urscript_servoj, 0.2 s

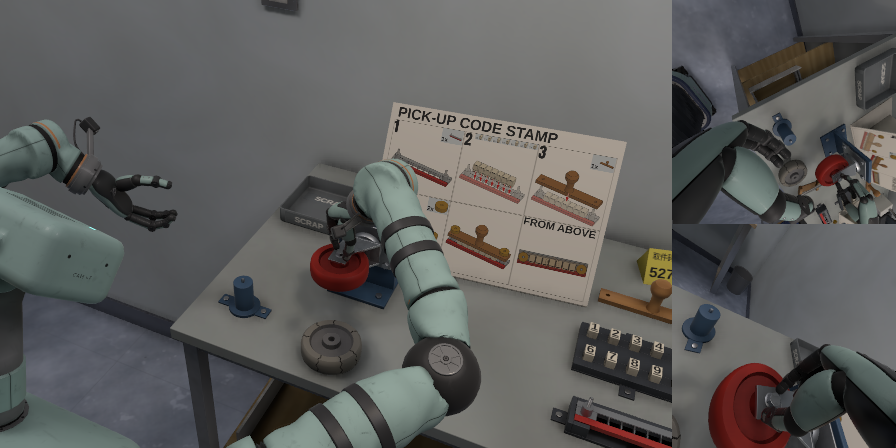R joints 102 65 -61 81 127 -82 11, 640 -169 985, 0 -1 -100, 59 80 -1, 10, tips 13 24 104, 13 55 105, 6 37 61. L joints 83 76 -35 117 125 -69 -164, 538 94 1065, 41 -91 0, 0 0 100, 45, tips 13 -11 104, 18 -68 105, 4 -68 105. Torso joints 122. Base. Camera -156 -493 1682, 74 31 -60, 41 -91 3
servoj([1.7880, 1.1303, -1.0563, 1.4205, 2.2194, -1.4364, 0.1886]) # right
rq_move(224) # right
set_thumb([0.013, 0.024, 0.104]) # right
set_index([0.013, 0.055, 0.105]) # right
set_middle([0.006, 0.037, 0.061]) # right
servoj([1.4535, 1.3312, -0.6116, 2.0443, 2.1897, -1.1980, -2.8632]) # left
rq_move(114) # left
set_thumb([0.013, -0.011, 0.104]) # left
set_index([0.018, -0.068, 0.105]) # left
set_middle([0.004, -0.068, 0.105]) # left
set_torso([0.122])
set_base([0.000, 0.000, 0.0000])

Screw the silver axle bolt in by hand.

servoj([1.7730, 0.9912, -0.9684, 1.1326, 2.5448, -1.7530, -0.2738]) # right
rq_move(226) # right
set_thumb([0.013, 0.024, 0.105]) # right
set_middle([0.005, 0.036, 0.063]) # right
servoj([1.4521, 1.3318, -0.6106, 2.0444, 2.1906, -1.1974, -2.8649]) # left
rq_move(113) # left
set_thumb([0.014, -0.011, 0.104]) # left
set_base([0.000, 0.000, -0.0002])
